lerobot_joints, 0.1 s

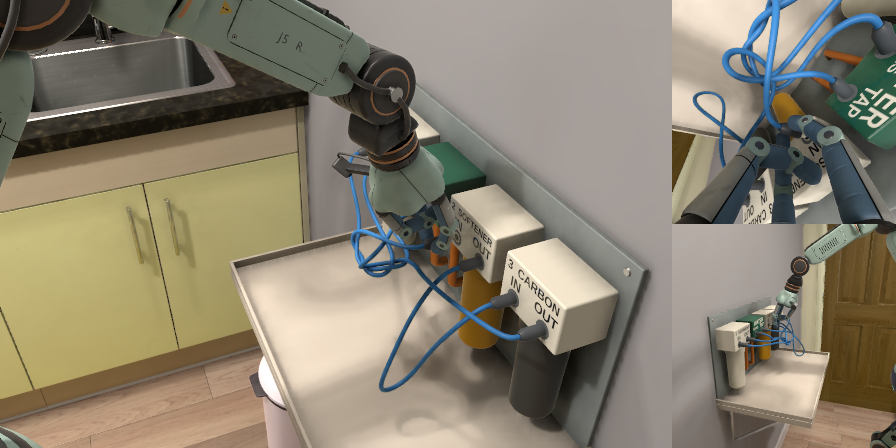R joints -16 19 99 -6 35 8, 551 145 1054, 35 7 -94, 92 18 35, 21, tips 0 29 102, 13 6 150, -12 5 149. Torso joints 285. Camera 270 -487 1564, 20 79 -58, 97 -26 -2
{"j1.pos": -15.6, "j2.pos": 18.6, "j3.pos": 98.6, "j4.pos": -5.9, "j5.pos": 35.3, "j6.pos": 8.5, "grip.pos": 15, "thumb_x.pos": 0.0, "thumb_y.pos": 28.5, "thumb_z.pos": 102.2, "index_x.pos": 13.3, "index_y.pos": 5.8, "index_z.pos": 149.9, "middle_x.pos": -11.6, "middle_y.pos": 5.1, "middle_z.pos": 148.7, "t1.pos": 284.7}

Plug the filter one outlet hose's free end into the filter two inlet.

{"j1.pos": -15.2, "j2.pos": 19.4, "j3.pos": 97.2, "j4.pos": -4.8, "j5.pos": 36.2, "j6.pos": 6.8, "grip.pos": 4, "thumb_x.pos": 0.0, "thumb_y.pos": 28.3, "thumb_z.pos": 101.7, "index_x.pos": -3.2, "index_y.pos": 3.7, "index_z.pos": 142.9, "middle_x.pos": 3.3, "middle_y.pos": 4.0, "middle_z.pos": 142.0, "t1.pos": 284.6}
